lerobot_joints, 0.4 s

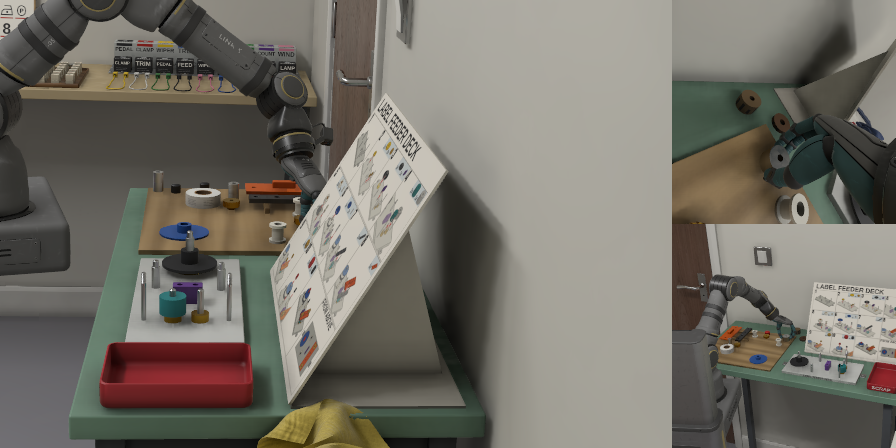R joints 21 37 5 89 -51 51 100, 517 -234 28, 0 0 -100, 9 -100 0, 28, tips 12 18 105, 20 59 106, 5 59 105. Torso joints 511. Base. Camera -42 -1750 541, 35 89 -29, 93 -35 5
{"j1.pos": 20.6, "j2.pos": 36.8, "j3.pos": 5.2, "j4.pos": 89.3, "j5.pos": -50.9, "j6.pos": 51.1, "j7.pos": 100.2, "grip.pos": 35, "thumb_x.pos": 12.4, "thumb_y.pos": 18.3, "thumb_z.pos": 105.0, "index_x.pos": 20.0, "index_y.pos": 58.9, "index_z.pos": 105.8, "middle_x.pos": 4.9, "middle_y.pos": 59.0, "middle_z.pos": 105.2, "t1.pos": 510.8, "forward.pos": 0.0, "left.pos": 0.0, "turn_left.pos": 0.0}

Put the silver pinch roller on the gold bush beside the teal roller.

{"j1.pos": 20.5, "j2.pos": 36.8, "j3.pos": 5.2, "j4.pos": 89.4, "j5.pos": -50.9, "j6.pos": 51.0, "j7.pos": 100.4, "grip.pos": 14, "thumb_x.pos": 13.3, "thumb_y.pos": 28.4, "thumb_z.pos": 102.3, "index_x.pos": 19.2, "index_y.pos": 52.6, "index_z.pos": 104.1, "middle_x.pos": 5.1, "middle_y.pos": 55.0, "middle_z.pos": 103.5, "t1.pos": 510.7, "forward.pos": 0.0, "left.pos": 0.1, "turn_left.pos": 0.0}
